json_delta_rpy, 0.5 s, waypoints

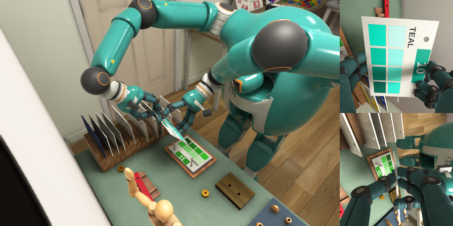R 449 -141 991, -65 11 -76, -74 13 66, 0, tips 0 -7 144, 12 7 146, -12 7 146. L 420 -87 952, 79 -13 -60, 59 -10 80, 101, tips 0 61 146, 12 -57 147, -12 -57 147. Base. Camera 728 307 1472, -45 -58 -68, -78 62 -1

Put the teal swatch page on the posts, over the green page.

{"right": {"position": {"x": 5.6, "y": -4.7, "z": 7.2}, "grip": 0.03, "thumb": {"thumb_x": 0.0, "thumb_y": -3.3, "thumb_z": 0.5}, "index": {"index_x": 0.0, "index_y": 3.9, "index_z": 0.4}, "middle": {"middle_x": 0.0, "middle_y": 3.9, "middle_z": 0.4}}, "left": {"position": {"x": -1.8, "y": 2.7, "z": -3.1}, "rotation": {"roll": -0.1, "pitch": 0.5, "yaw": 0.5}, "grip": 0.68, "thumb": {"thumb_x": 0.0, "thumb_y": -5.4, "thumb_z": 0.7}, "index": {"index_x": 0.0, "index_y": 5.6, "index_z": -0.1}, "middle": {"middle_x": 0.0, "middle_y": 5.7, "middle_z": 0.9}}}
